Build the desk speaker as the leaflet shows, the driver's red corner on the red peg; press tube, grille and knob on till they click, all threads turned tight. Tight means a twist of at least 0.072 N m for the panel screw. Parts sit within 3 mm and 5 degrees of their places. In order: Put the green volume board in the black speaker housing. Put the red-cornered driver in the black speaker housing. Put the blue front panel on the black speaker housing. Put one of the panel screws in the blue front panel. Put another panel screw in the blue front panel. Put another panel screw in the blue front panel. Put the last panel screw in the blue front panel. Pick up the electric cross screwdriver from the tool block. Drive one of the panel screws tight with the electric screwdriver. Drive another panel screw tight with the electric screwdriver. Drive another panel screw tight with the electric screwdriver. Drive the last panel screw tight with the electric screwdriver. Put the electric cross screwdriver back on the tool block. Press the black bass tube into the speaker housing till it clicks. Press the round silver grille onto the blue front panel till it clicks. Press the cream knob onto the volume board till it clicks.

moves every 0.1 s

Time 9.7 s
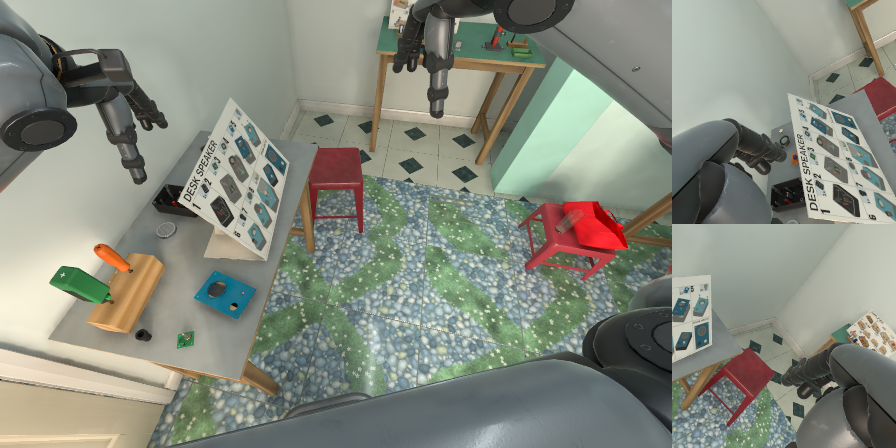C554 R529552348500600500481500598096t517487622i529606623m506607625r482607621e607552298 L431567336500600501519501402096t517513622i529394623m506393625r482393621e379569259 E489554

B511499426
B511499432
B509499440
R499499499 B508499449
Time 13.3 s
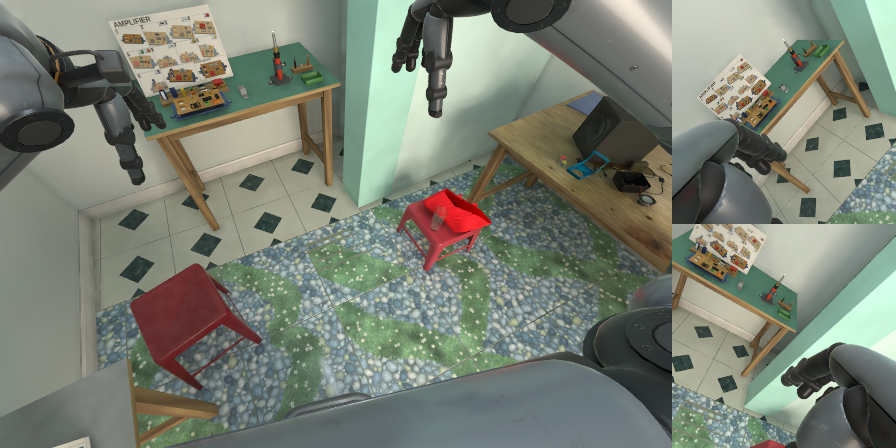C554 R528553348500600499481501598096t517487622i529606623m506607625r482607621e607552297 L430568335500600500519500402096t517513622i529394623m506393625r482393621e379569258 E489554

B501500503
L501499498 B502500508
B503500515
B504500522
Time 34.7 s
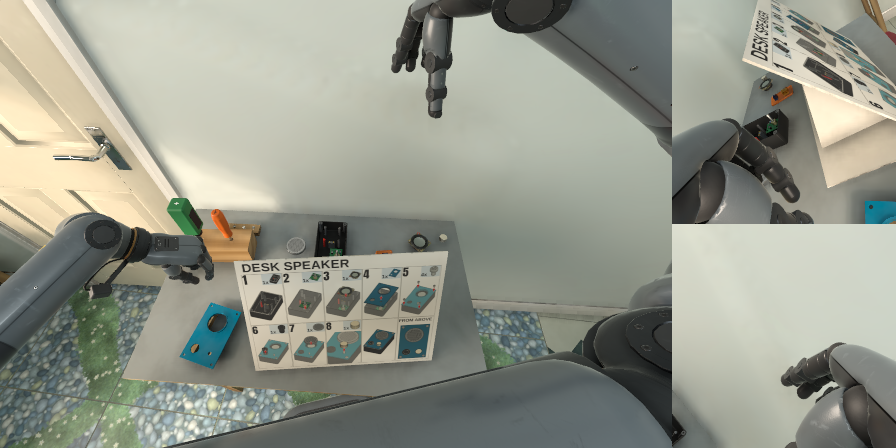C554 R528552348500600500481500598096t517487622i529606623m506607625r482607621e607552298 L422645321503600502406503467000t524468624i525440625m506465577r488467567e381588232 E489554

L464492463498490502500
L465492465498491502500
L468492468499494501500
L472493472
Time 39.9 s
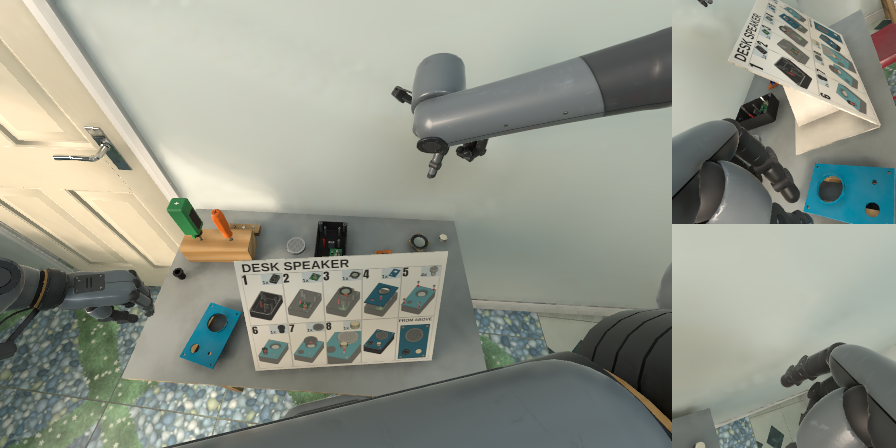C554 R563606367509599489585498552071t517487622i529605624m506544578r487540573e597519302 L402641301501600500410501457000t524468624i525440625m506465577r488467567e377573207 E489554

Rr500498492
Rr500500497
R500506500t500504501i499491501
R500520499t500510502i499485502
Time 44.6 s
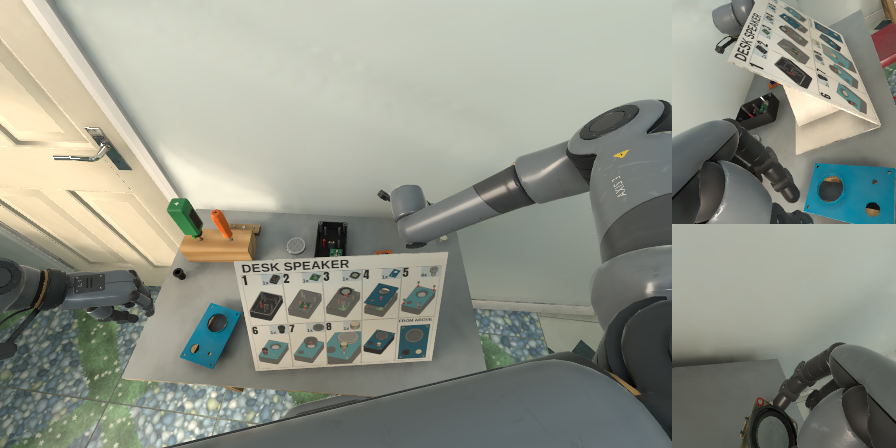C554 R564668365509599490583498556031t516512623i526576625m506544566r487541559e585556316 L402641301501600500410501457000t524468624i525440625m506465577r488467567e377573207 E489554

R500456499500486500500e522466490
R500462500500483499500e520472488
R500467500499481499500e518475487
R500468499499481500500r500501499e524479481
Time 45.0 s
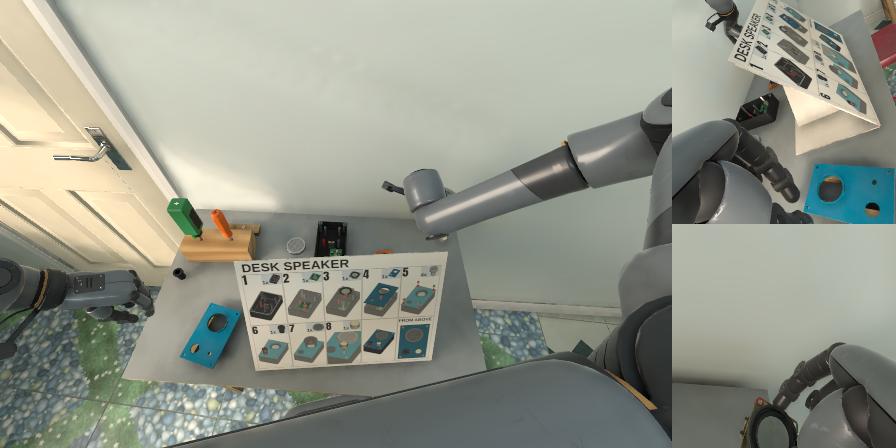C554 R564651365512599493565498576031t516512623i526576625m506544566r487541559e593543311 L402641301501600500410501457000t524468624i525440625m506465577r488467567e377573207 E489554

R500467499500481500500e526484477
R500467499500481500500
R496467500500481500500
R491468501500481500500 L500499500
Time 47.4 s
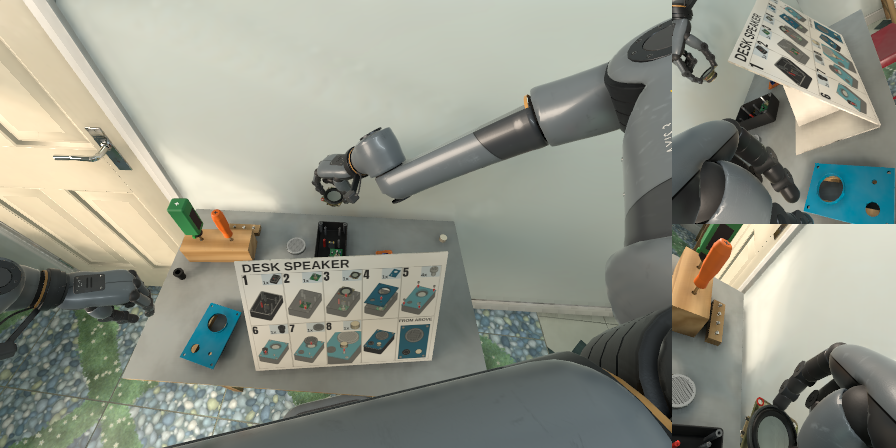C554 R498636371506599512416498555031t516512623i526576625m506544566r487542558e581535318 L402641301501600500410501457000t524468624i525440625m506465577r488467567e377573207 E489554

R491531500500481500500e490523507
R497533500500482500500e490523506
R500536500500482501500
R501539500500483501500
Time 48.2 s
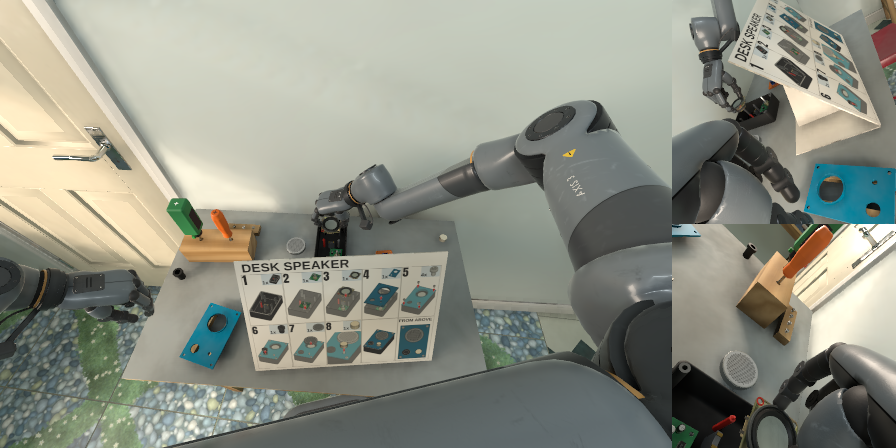C554 R496667371500599513402498521031t517512624i526576625m506544566r487542558e572559321 L402640301501600500410501457000t524468624i525440625m506465577r488467567e377573207 E489554

R500513500
hold
hold
hold
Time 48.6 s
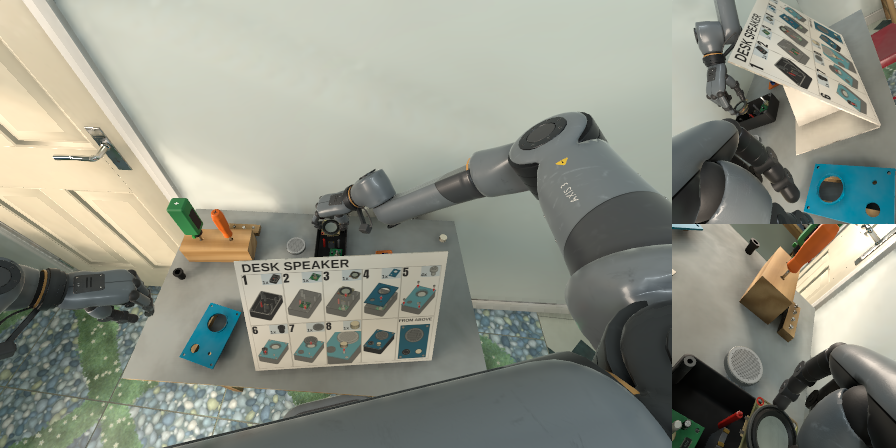C554 R496669371500599513402497522031t517512624i526576625m506544566r487542558e571562321 L402640301501600500410501457000t524468624i525440625m506465577r488467567e377573207 E489554

R501506499
R502512499
R502515500
R501514500
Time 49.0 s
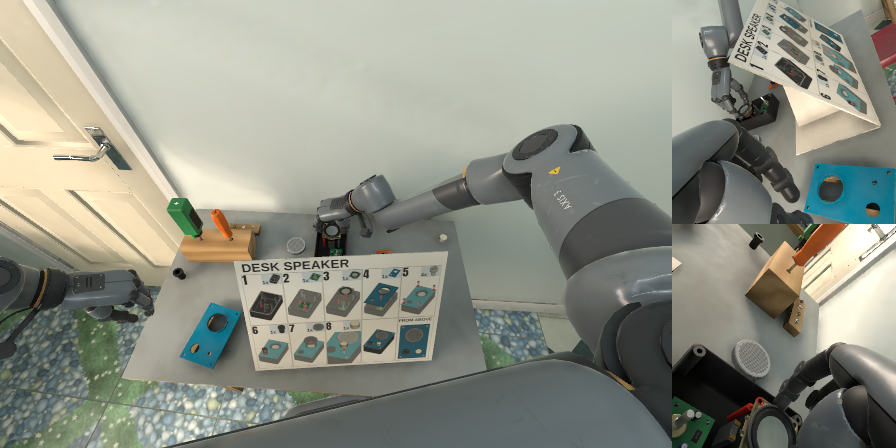C554 R497674371500599513402497522031t517512624i526576625m506544566r487542558e570566320 L402640301501600500410501457000t524468624i525440625m506465577r488467567e377573207 E489554

R500511500
R500508500
R500503500
R500501499
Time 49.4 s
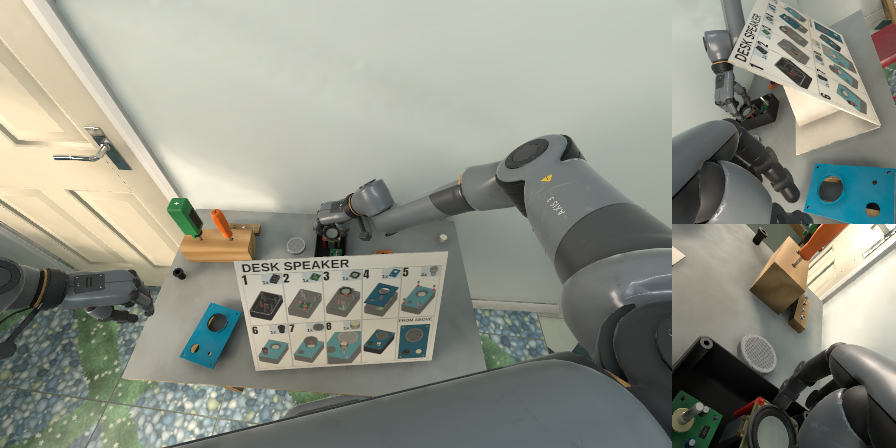C554 R497677371500599514402497522031t517512624i526576625m506544566r487542558e569569319 L402641301501600500410501457000t524468624i525440625m506465577r488467567e377573207 E489554

hold
hold
R500500500499500500500t500503500i500497500
Rt501500500i500499500
Rt500499500i500501500
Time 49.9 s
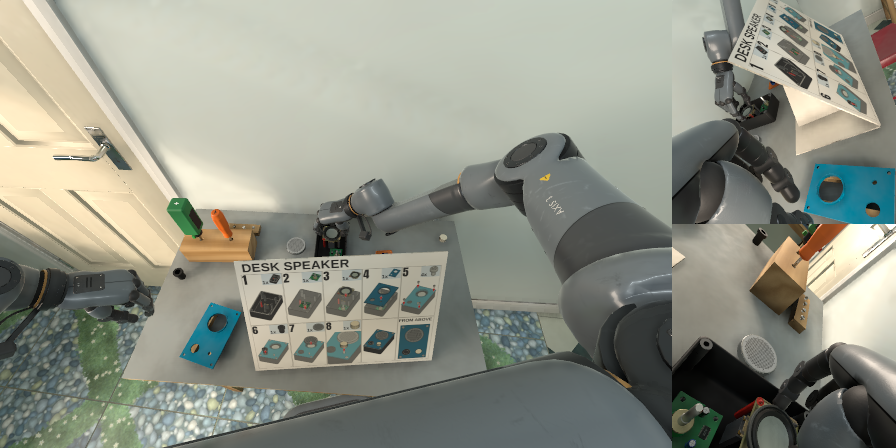C554 R497677371500599513402497522032t517511624i526577625m506544566r487542558e569569319 L402640301501600500410501457000t524468624i525440625m506465577r488467567e377573207 E489554

Rt500498500i500502500
hold
R501499500
R501498500
R500496500
R500494500
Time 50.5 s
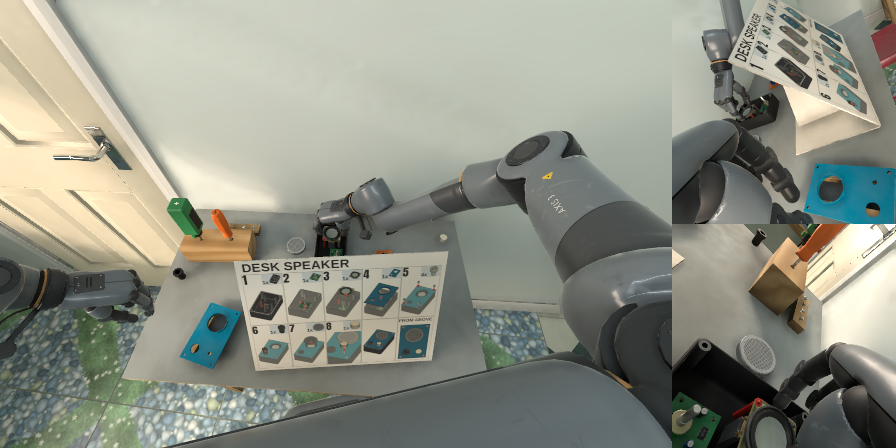C554 R497676371500599513402498522034t517511624i526578625m506544566r487542558e569568320 L402640301501600500410501457000t524468624i525440625m506465577r488467567e377573207 E489554

R500493500t500498500
R500493499t500501500i500502500m500500503r500499503
R500492499t500502500m500500506r500499505
R500492500m500500506r500498506
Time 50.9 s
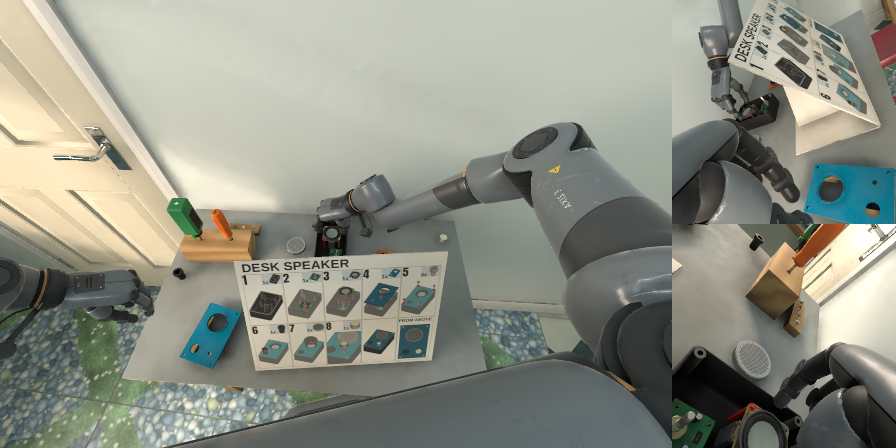C554 R497672371500599513402498522034t517511624i527580625m506544570r487541562e570566320 L402640301501600500410501457000t524468624i525440625m506465577r488467567e377573207 E489554

R500493501t500502500m500500505r500499505
R500496500m500500503r500500504
Rm500500502r500500502
R500499500r500500501
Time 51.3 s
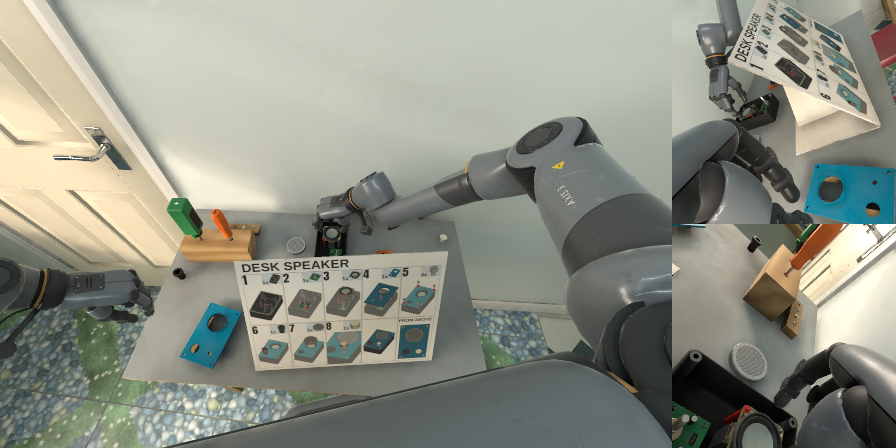C554 R497671371500599513402498522033t517512624i527580625m506544574r487540566e571564320 L402640301501600500410501457000t524468624i525440625m506465577r488467567e377573207 E489554

Rm500500501
hold
R500492500 L505506500500501500500t493505499i501495500m500492497r500494500
R500477500 L514517501500505500500t493511499i501489500
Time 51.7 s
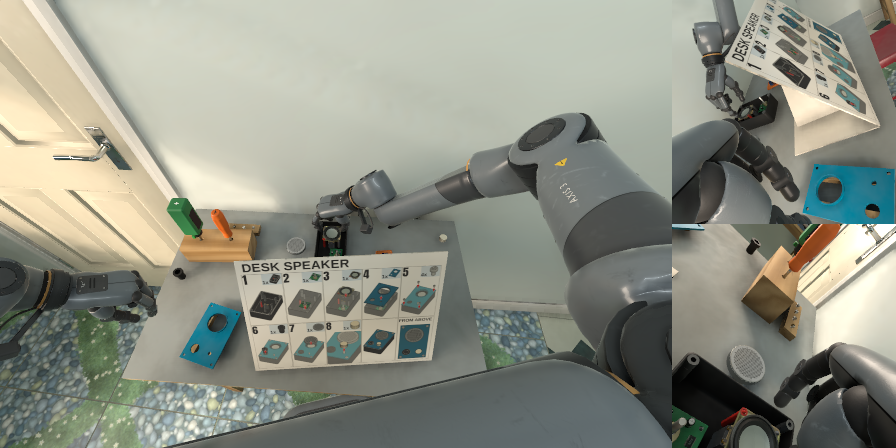C554 R497668371500599513402497522033t517512624i527580625m506544575r487540566e571563321 L403642301501600500409501459005t520470624i525437625m506460574r487464567e377573208 E489554

R502462500500502500500 L520525502500510500500t494515500i501484500m500494499r500495501
R506452499499505500500 L522526502500515500500t498517500i502483500m500498501r500497500
R513449497497506500500 L522526502500518500500t499518500i501483500
R521452495497507500500 L522526501500519499500t500518500i502483500r500499499
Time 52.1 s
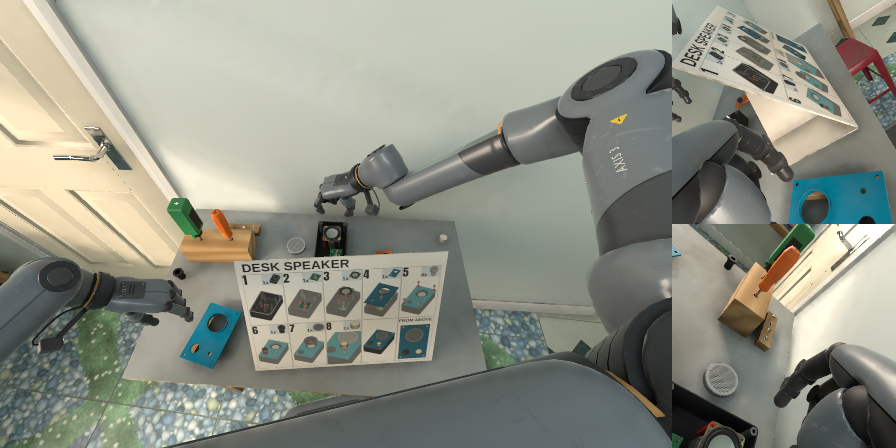C554 R501648370501599511404498528033t517512624i527580625m506544575r487540566e577545321 L413654302501600500402501480039t517492624i527415625m506457575r487460567e378581215 E489554

R531458493497508500500 L521527501500519499500t500518500i502483500
R540465490496508501500 L520528501500519500500t500517499i501484499
R547473489496508501500 L518529501501519500500t500512498i501488499
R550480488496508500500 L514531501500519499500
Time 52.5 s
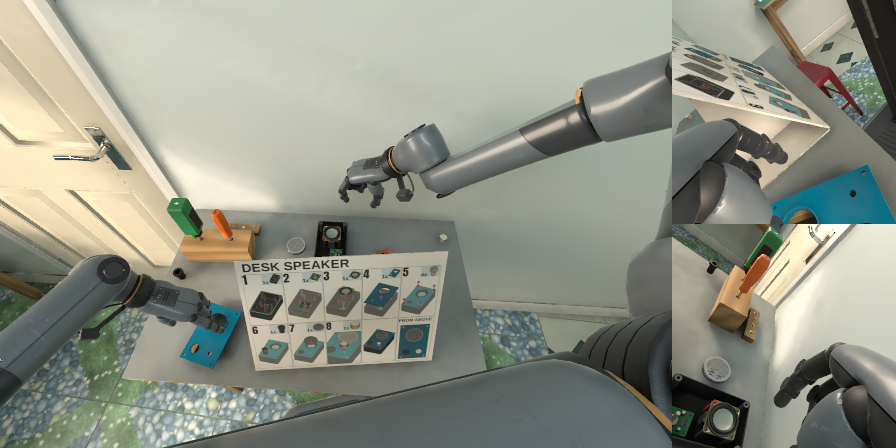C554 R518634366501600507408498540033t517512624i527580625m506544575r487540566e589529312 L420667302502600500400502509069t517511622i529395624m506456575r487460567e382590225 E489554

R551484488497508500500 L509530501500515500500
R551485488497508500500e528482470 L504526501500508500500
R550485488497508501500e529489467 L502518499500503500500
R549485488496507501500e530497465 L501508499
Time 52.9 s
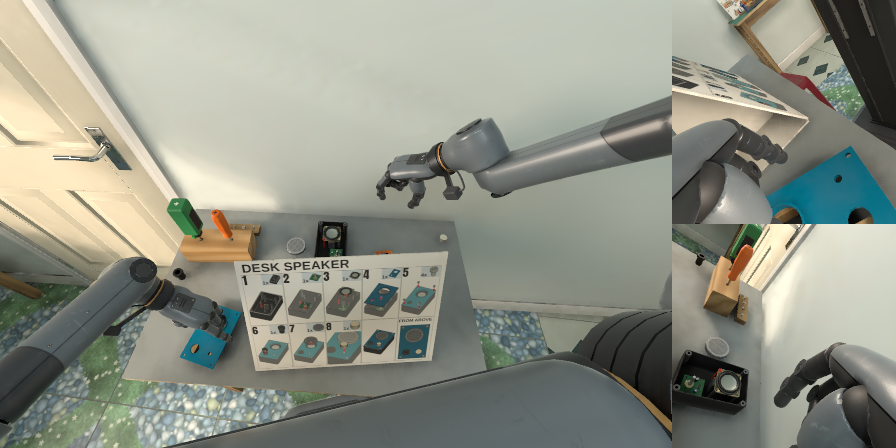C554 R539627360500600504414498551033t517512624i527580625m506544575r487540566e602522299 L422677302502600499402503520070t517513622i529396624m506456575r487460567e386595231 E489554

R548487488496506500500e528501464
R546489490497505500500e524504466
R538491491498503500500e520506469
R530493493e515506475
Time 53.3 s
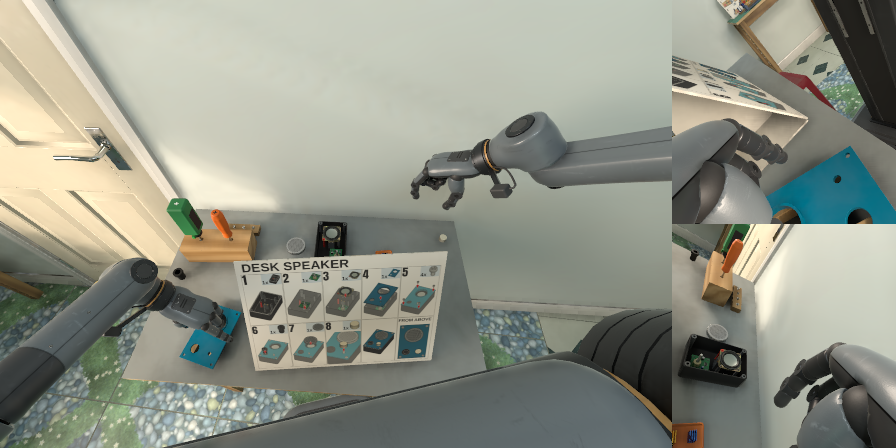C554 R555622356499600501417499556033t517512624i527580625m506544575r487540566e612524284 L422677303502600499402502520070t517513622i529396624m506456575r487460567e386596231 E489554

R521496495499501499500e509505483
R511498498
hold
hold
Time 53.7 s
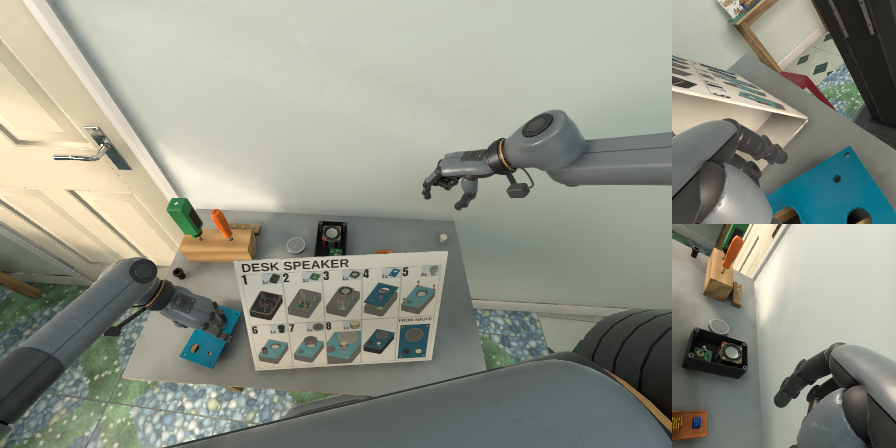C554 R560621355500600501417499556033t517512624i527580625m506544575r487540566e615525279 L422676303502600499402502520070t517513622i529396624m506456575r487460567e386596231 E489554

hold
L499506501
L498513501
L499515501
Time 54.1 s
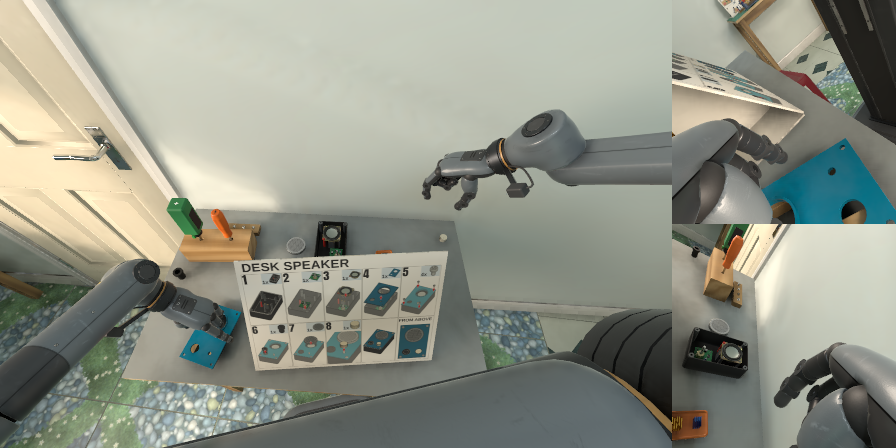C554 R560621355500600501417500556033t517512624i527580625m506544575r487540566e614525279 L422680303502600499402502520070t517513622i529396624m506456575r487460567e387597232 E489554

L500513500501500500500
L500507500
hold
hold
Lt500498501i499503501
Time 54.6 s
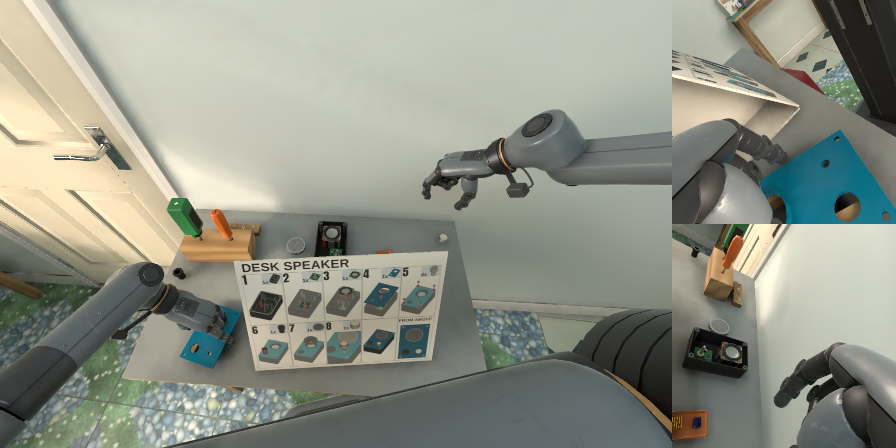C554 R560621355500600501417500556033t517512624i527580625m506544575r487540566e615525279 L422683303502600500402502520070t517513622i529396624m506456575r487460567e388598233 E489554

Lt500496501i499505501
Lt500495502
Lt500493501i500503500
Li500499499
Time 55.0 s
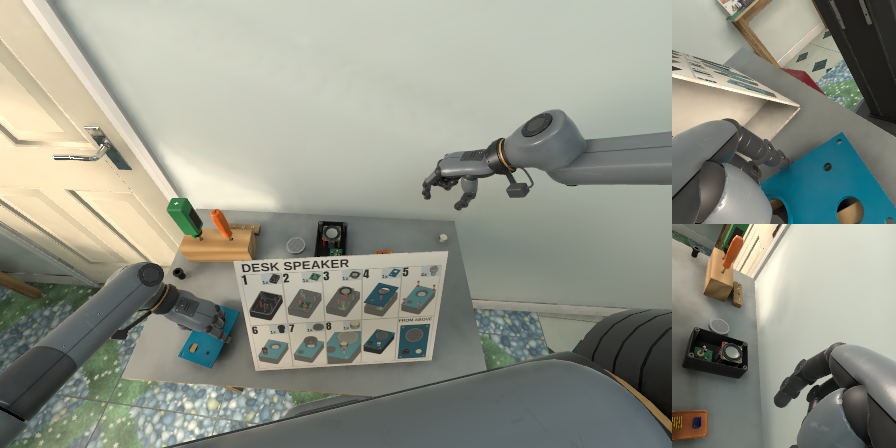C554 R560621355500600501417500556033t517512624i527580625m506544575r487540566e615525279 L422682303502600500402502520061t517508623i528404626m506456575r487460567e388598233 E489554

Lt500498501
Lt500494502i500503501m500500497r500500497
Lt501492502i500505501
Lm500500497r500500497
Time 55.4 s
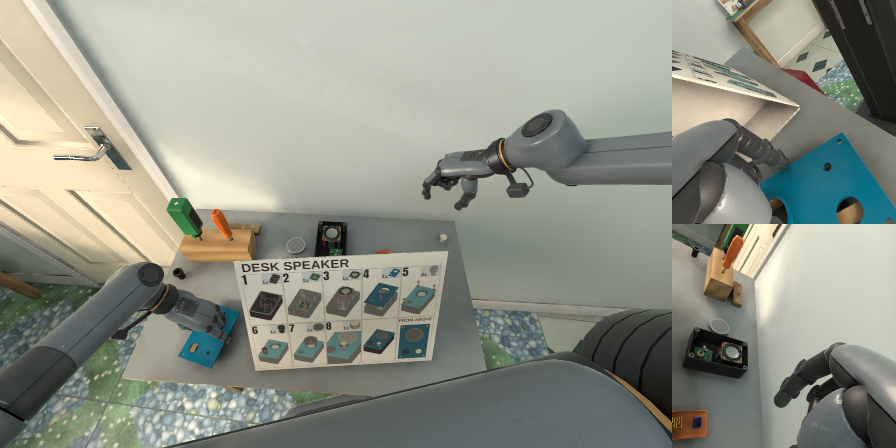C554 R560621355500600501417500556033t517512624i527580625m506544575r487540566e615525279 L422682303502600500402502520060t516507624i528404626m506456572r487460564e388598233 E489554

Lt501492502i500507501m500500497r500500497
Lm500500497r500500497
Lm500500497r500500497
Lm500500497r500500497
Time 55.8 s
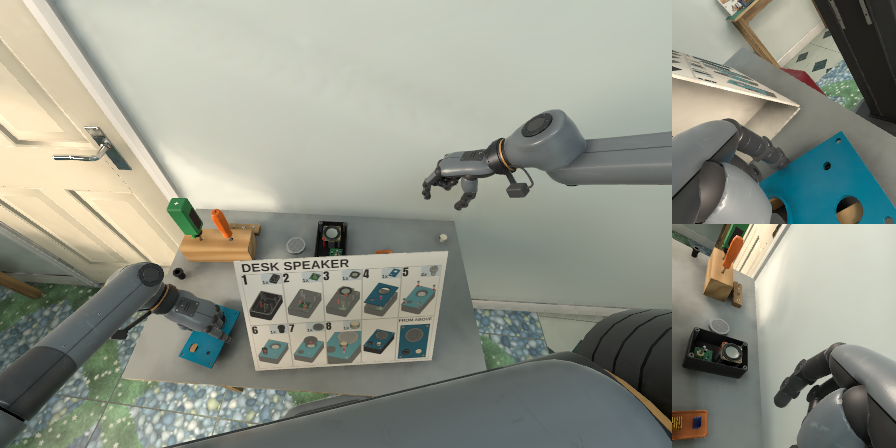C554 R560621355500600501417500556033t517512624i527580625m506544575r487540566e614525279 L422682303502600500402502520059t517506624i528404626m506456569r487460561e388598233 E489554

hold
L500497500m500500497r500499498
L500492500
L500480501
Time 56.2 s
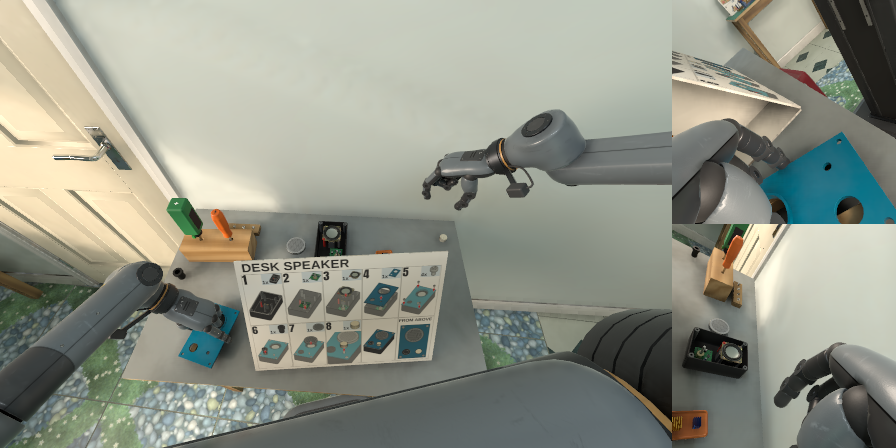C554 R560621355500600500417500556033t517512624i527580625m506544575r487540566e615525279 L422681303502600500402502520059t517506624i528404626m506456565r487459558e387597232 E489554

L500468502m500499498r500499499
L500457508
L499452514
L499452523499499499500
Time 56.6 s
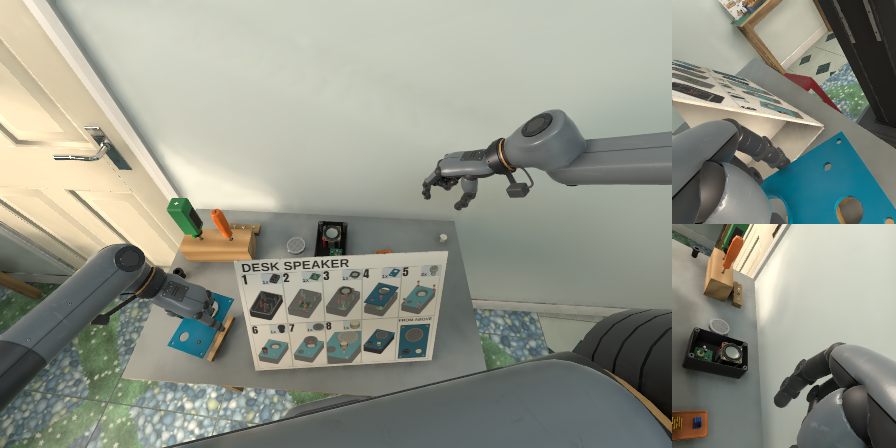C554 R560621355500600501417500556033t517512624i527580625m506544575r487540566e615525279 L422664306502600500402502520060t517506624i528404626m506455564r487458557e383592232 E489554

L499454529499498499500
L499456532500498500500
L499458533500498500500
L500458533499498500500
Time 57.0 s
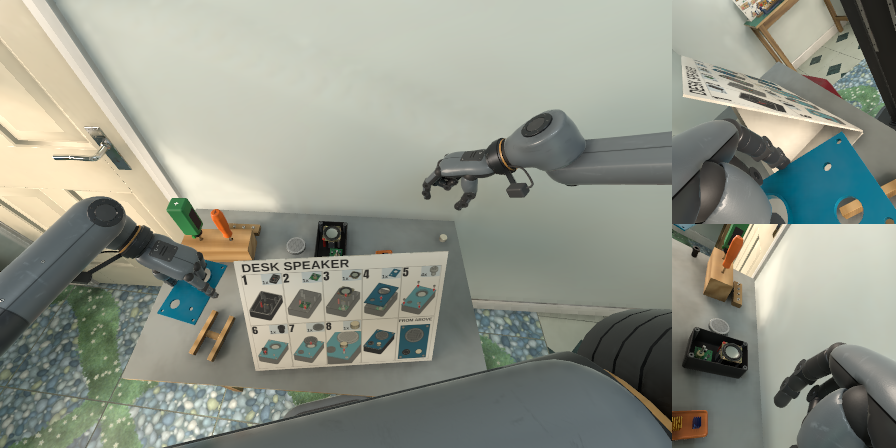C554 R560621355500600500417500556033t517512624i527580625m506544575r487540566e615525279 L422645319502600500402502517060t517506624i528404626m506455563r487458557e382588241 E489554

L499457534499497500500
L500458534500497500500
L502459534
L509462534500498500500
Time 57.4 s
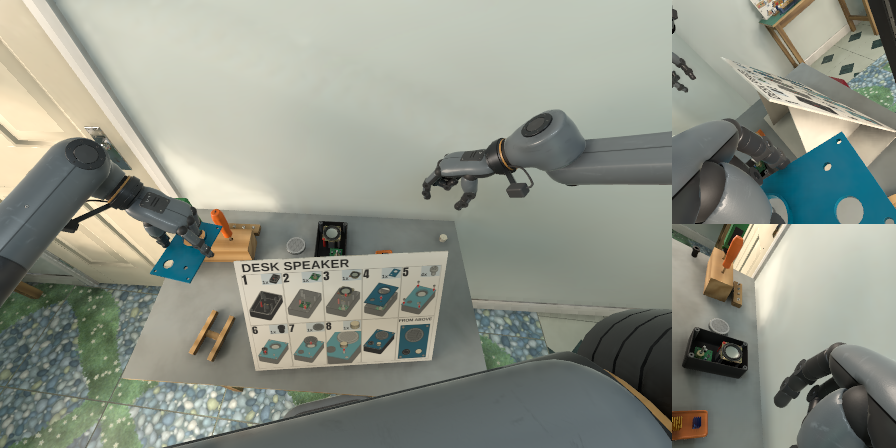C554 R560621355500600501417500556033t517512624i527580625m506544575r487540566e615525279 L422627334502600499401502514060t517506624i528404626m506455563r487458557e383584255 E489554

L518466534500497500500
L531476530
L542487526500498501500
L549494522500497501500e519499527
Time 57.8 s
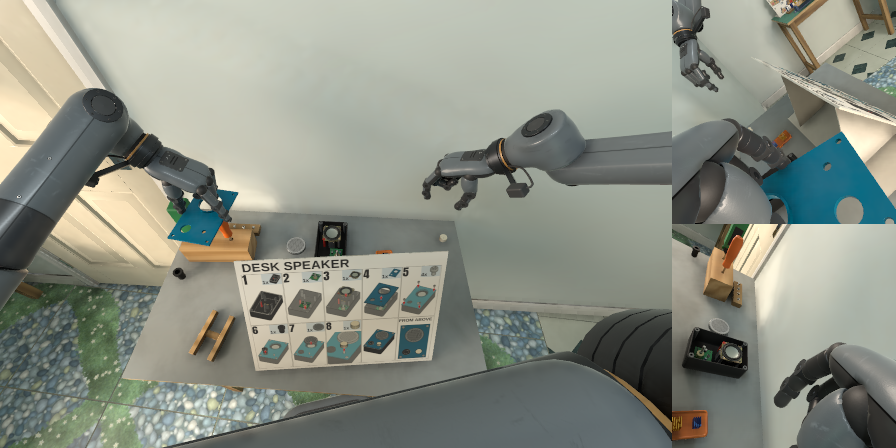C554 R560621355500600501417500556033t517512624i527580625m506544575r487540566e615525279 L434616347502600498401502510060t517506624i528404626m506455563r487458557e390582269 E489554

L550498520501497500500
L550500518501498500500
L551500518501498500500
L551500518501497500500
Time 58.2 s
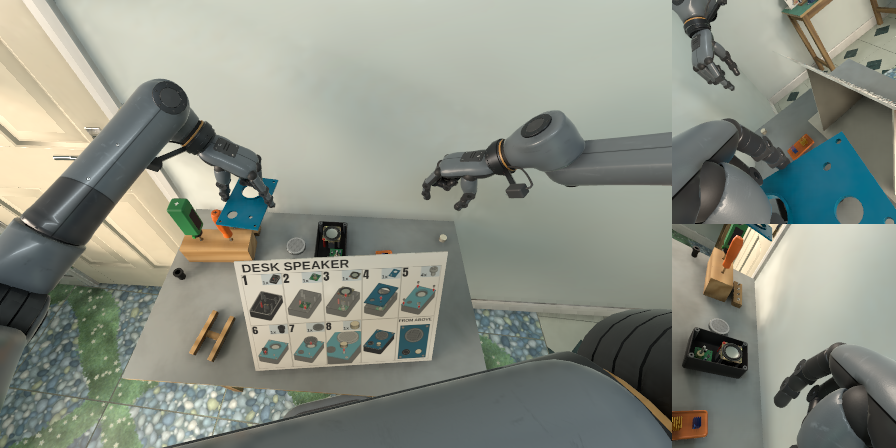C554 R560622355500600501417500556033t517512624i527580625m506544575r487540566e615525279 L456616355501600499400502507060t517506624i528404626m506455563r487458557e400582280 E489554

L551500519
L551500519501498500500
L551500518501497500500
L550502518500497500500
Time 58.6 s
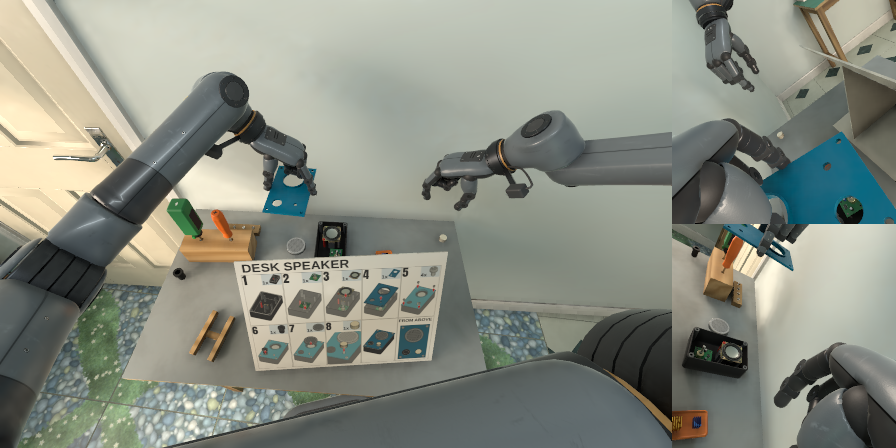C554 R560622355500600501417500556033t517512624i527580625m506544575r487540566e614525279 L478616363501600499400501503060t517506624i528404626m506455563r487458557e413581289 E489554

L549506518500497500500
L543519516
L534534512501498499500t500493501i499508501r500499499
L520546507501497499500
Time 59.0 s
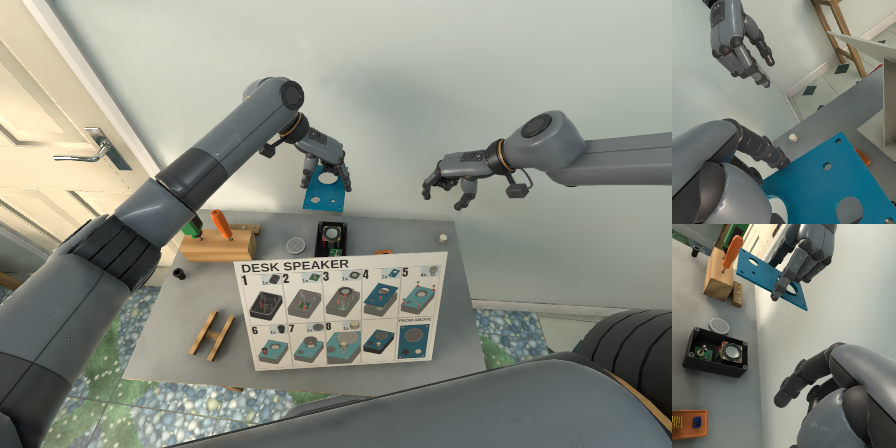C554 R560622355500600501417500556033t517512624i527580625m506544575r487540566e614525279 L496624369501600498400501500060t516506624i528404626m506455563r486457557e429580296 E489554

L507552503501497500500
L500555500501498500500
L498553499
L499549499501499500500
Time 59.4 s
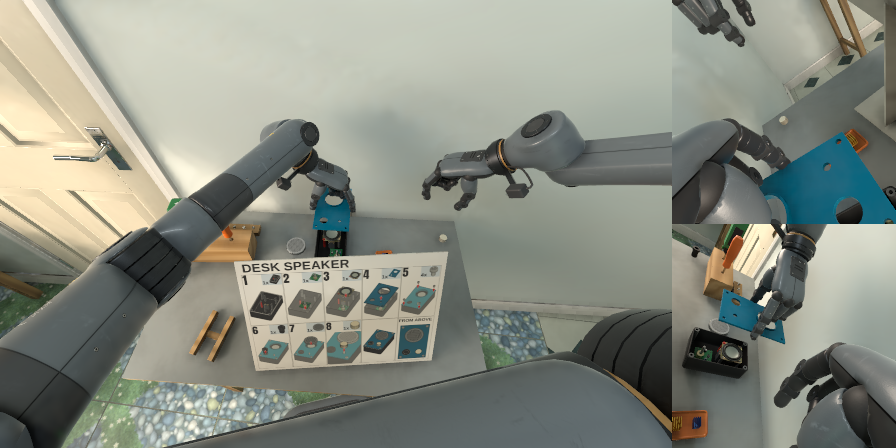C554 R560622355500600501417500556033t517512624i527580625m506544575r487540566e615525279 L499646370501600498400501497060t516506624i528405626m506455563r486457556e437585294 E489554

L500542500
L500532500
L500523500t502493502
L500513500
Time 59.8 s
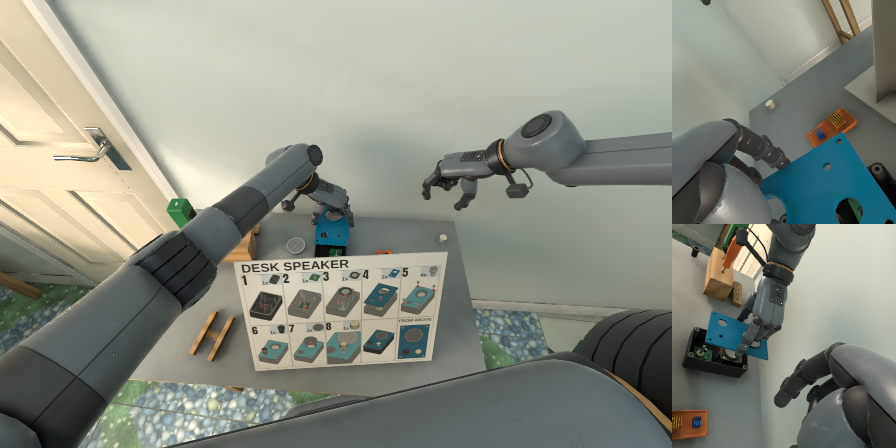C554 R560622355500600501417500556033t517512624i527580625m506544575r487540566e614525279 L498661370501600498400501496060t516507624i528405626m506455563r486457556e446586294 E489554

Lt502491502
hold
hold
L499500500
R500505500e500506500 L499505500e497504501
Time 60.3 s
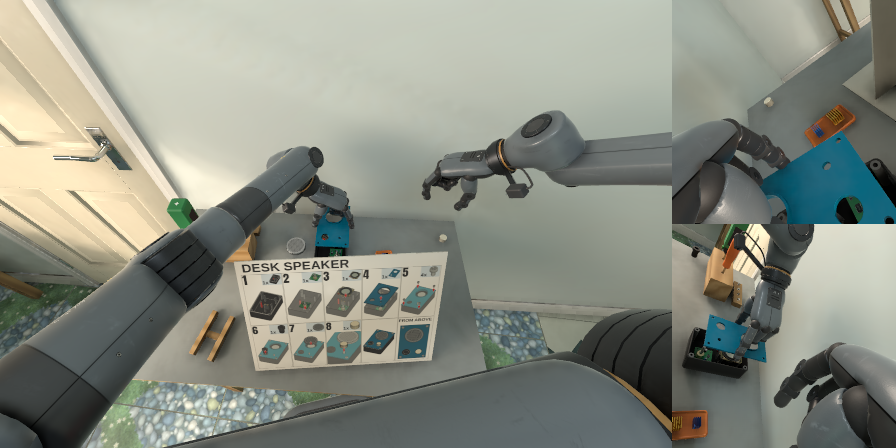C554 R560622355500600501417500556033t517512624i527580625m506544575r487540566e614525279 L499662370501600499400501496059t517506624i528404626m506455563r486457556e447585294 E489554

R500512500e500514500 L500512500e497512501
R500517500e500519499 L500517500e498518500
R500515500e500517500 L500515501e499517500
R500509500e500510500 L500509500e500510500
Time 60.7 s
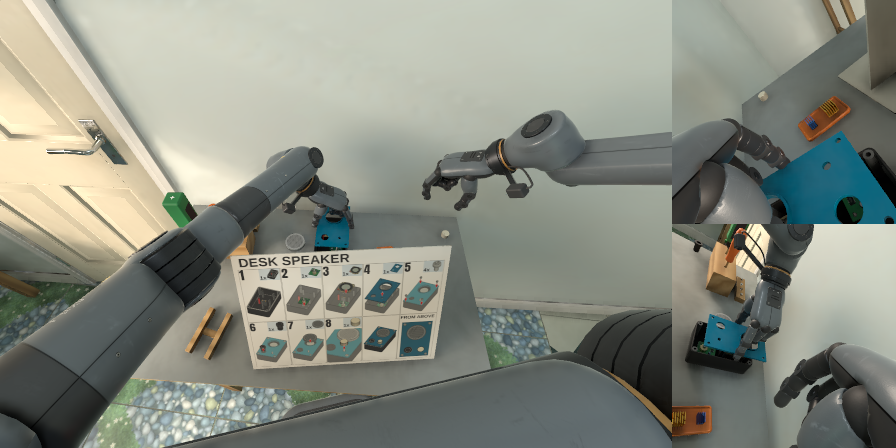C554 R560622355500600500417500556033t517512624i527580625m506544575r487540566e614525279 L499662370501600499400501496059t517506624i528404626m506455563r486457556e446585294 E489554

L500502500t500493502i499509501e500502500
hold
hold
hold
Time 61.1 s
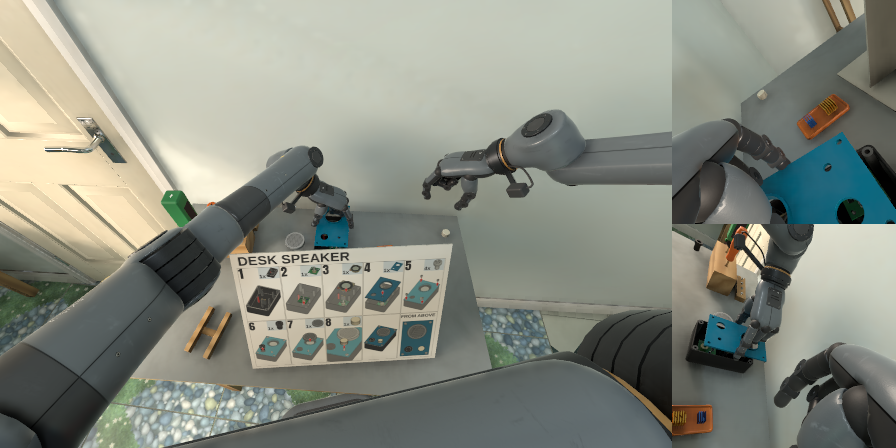C554 R560621355500600501417500556033t517512624i527580625m506544575r487540566e615525279 L499662370501600499400501496060t516507624i528405626m506455563r486457556e446585294 E489554

L499502495
L498505490500500501500
L497509489499500502500
L498510491
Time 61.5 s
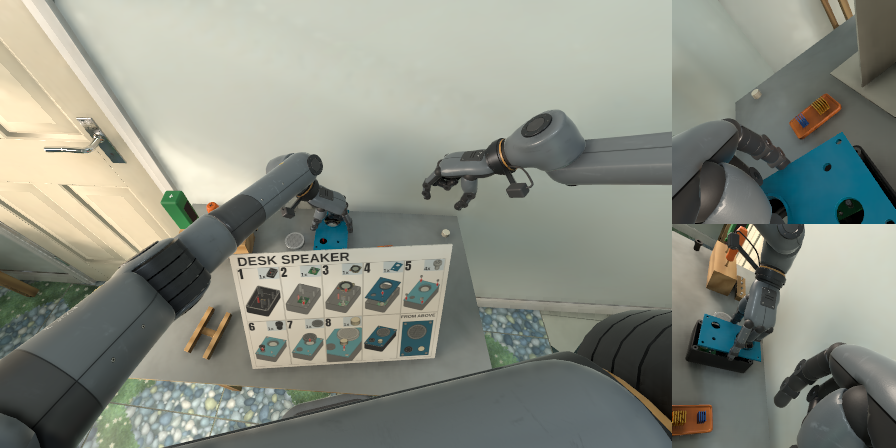C554 R560621355500600500417500556033t517512624i527580625m506544575r487540566e615525279 L498664367500600498400500496060t516507624i528405626m506455563r486457556e442588292 E489554

L499510495
L500509498
L500505500
L500502500
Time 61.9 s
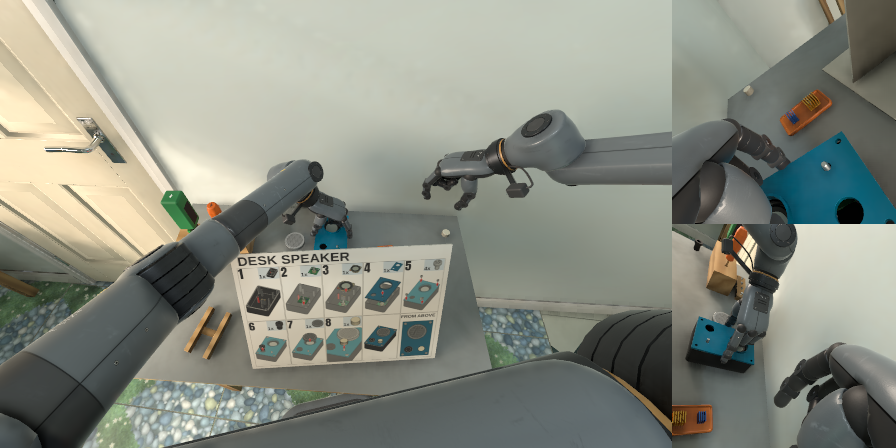C554 R560622355500600500417500556033t517512624i527580625m506544575r487540566e614525279 L497667366500600498400499496060t516507624i528405626m506455563r486457556e443589292 E489554

hold
hold
L499500500500499501500
L499501500500499502500
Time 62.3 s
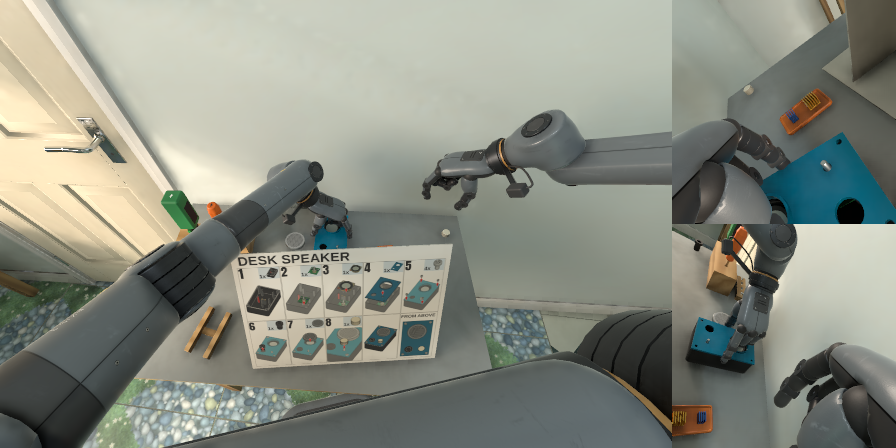C554 R560621355500600501417500556033t517512624i527580625m506544575r487540566e615525279 L497668366499600498400499496060t516507624i528405626m506455563r486457556e444589292 E489554

L499502500
L500502500
hold
hold
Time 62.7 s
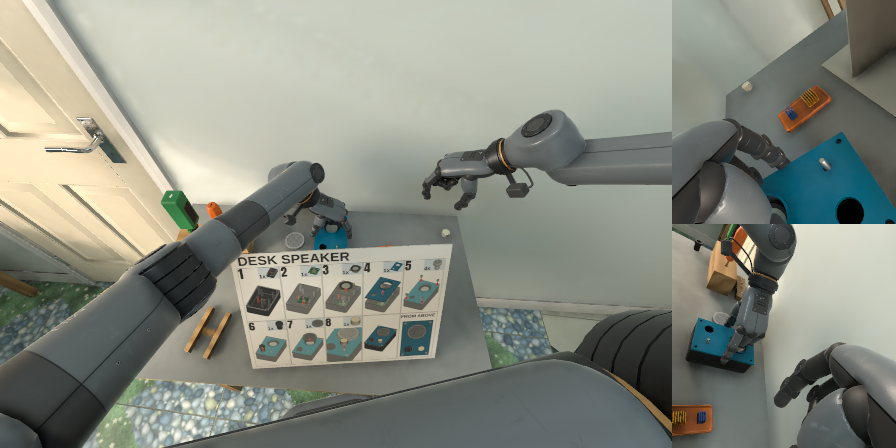C554 R560621355500600501417500556033t517512624i527580625m506544575r487540566e615525279 L497668366498600498400498496060t516507624i528405626m506455563r486457556e444589292 E489554

Lt501494502i499506501
Lt501498500i500502500
Lt500501500i500499500
Lt500501500
Lt500502500i500499501
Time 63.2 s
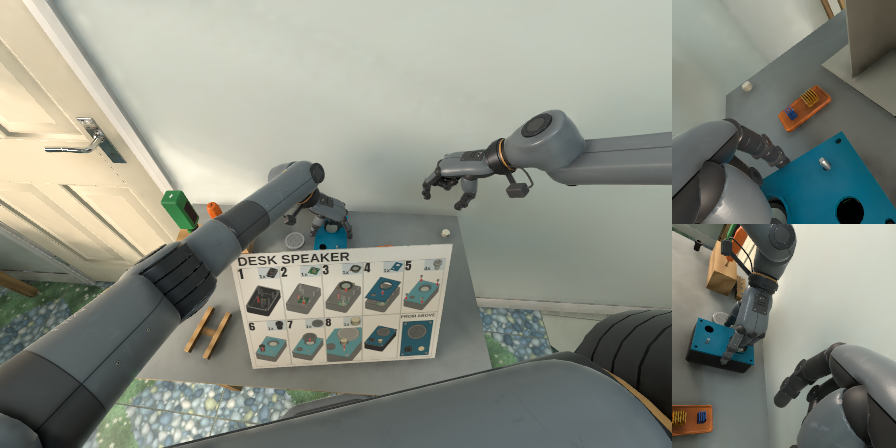C554 R560621355500600500417500556033t517512624i527580625m506544575r487540566e615525279 L497668366498600498400498496062t516508623i528403626m506455563r486457556e444589292 E489554

Lt500502499i500498500
Li500497499
Li500496499m500500502r500501502
Lt500502500i500495499m500501506r500501505
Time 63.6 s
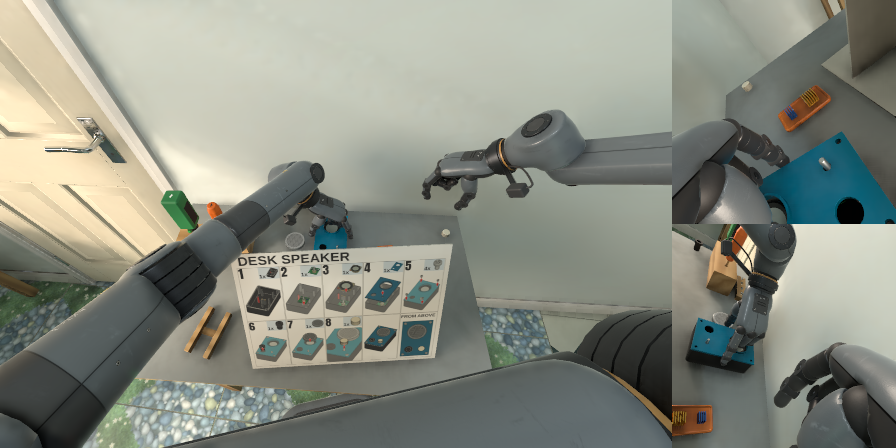C554 R560621355500600501417500556033t517512624i527580625m506544575r487540566e615525279 L497668366498600498400498496066t516510622i528400625m506455564r486457557e444589292 E489554

Lt500502500i500496499m500500506r500501505
Lt501502500i500498499m500500506r500501505
Li500498499m500500505r500501505
L500499500i500498499m500500504r500501504
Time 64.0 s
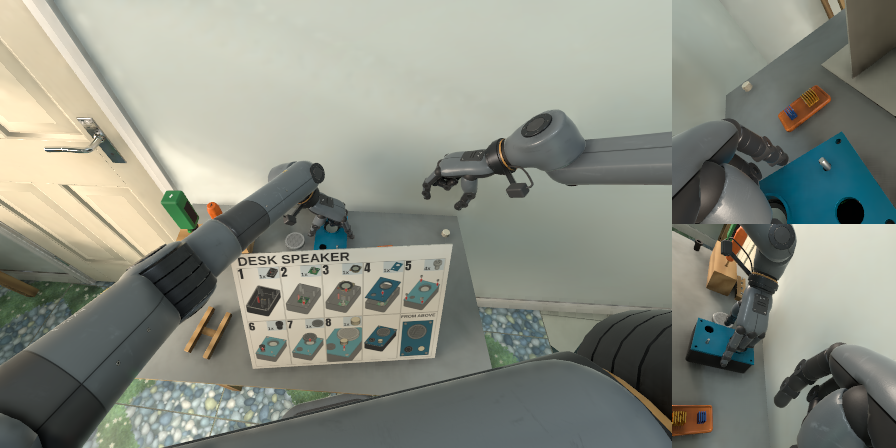C554 R560621355500600501417500556033t517512624i527580625m506544575r487540566e615525279 L497668366498600498400498496068t517512622i529399625m506456572r487459564e444589292 E489554

L500498500m500500503r500501503
L500496500
L499492500
L499488500
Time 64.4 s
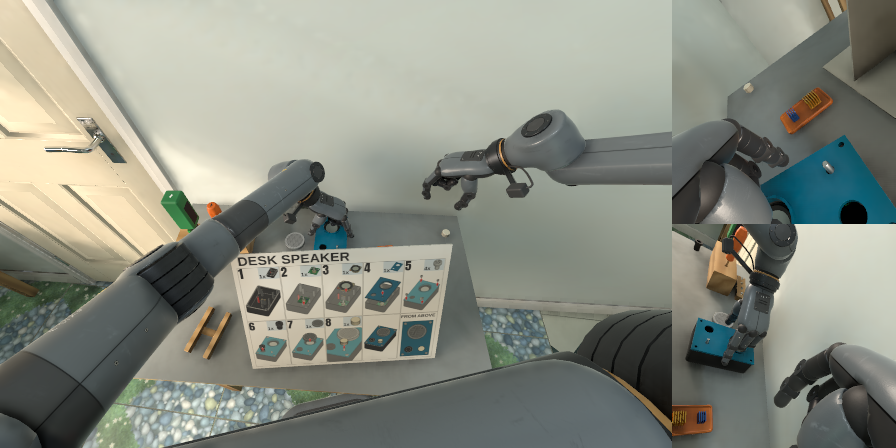C554 R560621355500600501417500556033t517512624i527580625m506544575r487540566e615525279 L497666366498600498400498496068t517512622i529399625m506456575r487460566e442589292 E489554

L500488499
L500491499
L499495499
L500498500
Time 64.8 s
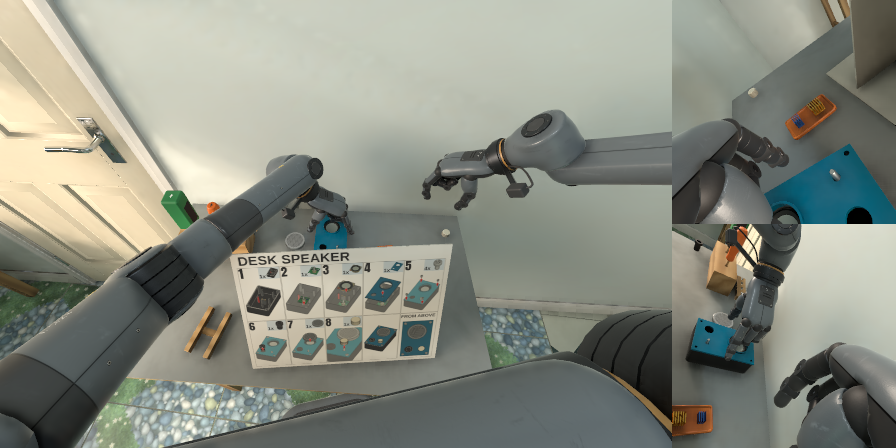C554 R560621355500600501417500556033t517512624i527580625m506544575r487540566e615525279 L497662366498600498400498496068t517512622i529399625m506456575r487460566e439590291 E489554

hold
hold
L500484500
L500467500500499500500
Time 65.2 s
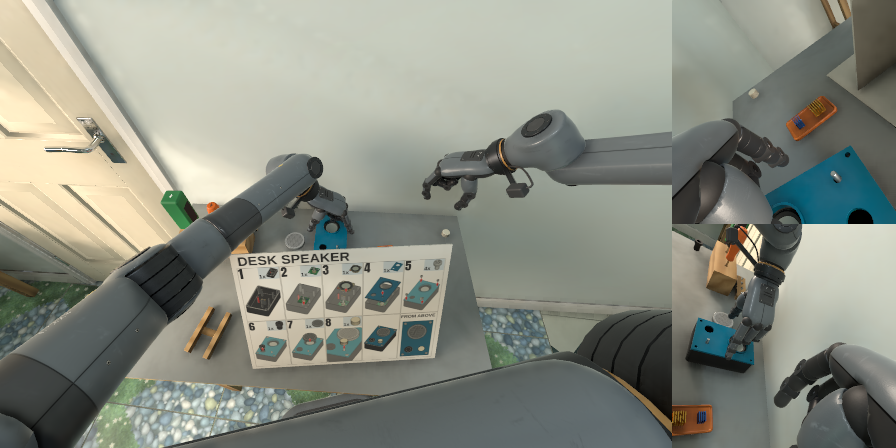C554 R560622355500600500417500556033t517512624i527580625m506544575r487540566e614525279 L497660366498600498400498496068t517512622i529399625m506456575r487460566e438590291 E489554

L499456500500494500500
L499451499500489500500
L498450499500485500500e472496496
L496454499499483499500
